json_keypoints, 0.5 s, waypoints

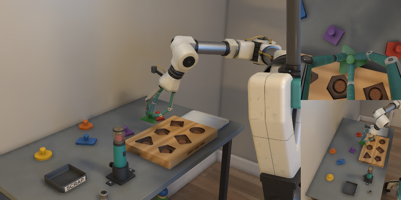R 599 -180 868, 48 9 -87, -28 -93 -25, 15, tips 0 -15 199, 12 7 199, -11 7 199. Base. Camera -184 850 1425, 57 -74 -36, -80 -61 0
{"arm": {"points": [541.8, -190.4, 973.1, 604.1, -163.2, 872.6, 594.3, -196.0, 863.9], "thumb": [0.0, -15.4, 198.8], "index": [12.1, 6.8, 199.2], "middle": [-11.0, 6.6, 199.5]}, "base": [0.0, 0.0, 0.000]}

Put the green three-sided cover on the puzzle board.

{"arm": {"points": [486.6, -96.1, 970.5, 541.3, -64.9, 867.8, 539.1, -84.9, 862.7], "thumb": [0.0, -5.6, 195.6], "index": [-1.1, -0.9, 193.7], "middle": [3.2, -1.3, 194.1]}, "base": [0.0, 0.1, 0.000]}
